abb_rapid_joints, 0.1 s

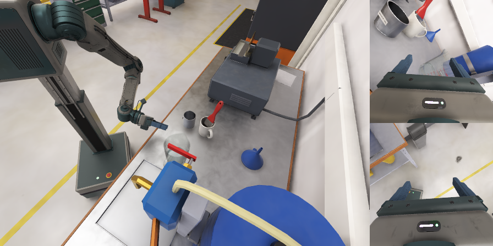R joints 17 113 133 -77 61 26, 436 -382 1399, 49 11 -87, 29 -96 4, 110. L joints -30 28 122 -54 -74 -40, 364 529 1040, 50 85 -19, 60 -18 78, 98. Torso joints 927. Camera 853 444 1719, -57 22 -79, 29 96 6
T_ROB_R: MoveAbsJ [16.6,113.4,133.2,-76.5,60.6,25.8], vmax, fine, tool0;
T_ROB_R: g_MoveTo 110.0;
T_ROB_L: MoveAbsJ [-29.6,28.4,121.9,-54.5,-74.3,-39.9], vmax, fine, tool0;
T_ROB_L: g_MoveTo 98.4;
Set_torso [927.5];

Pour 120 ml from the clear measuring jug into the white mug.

T_ROB_R: MoveAbsJ [16.6,113.5,133.2,-76.5,60.4,25.8], vmax, fine, tool0;
T_ROB_L: MoveAbsJ [-29.6,25.8,121.1,-56.1,-69.9,-51.4], vmax, fine, tool0;
T_ROB_L: g_MoveTo 106.4;
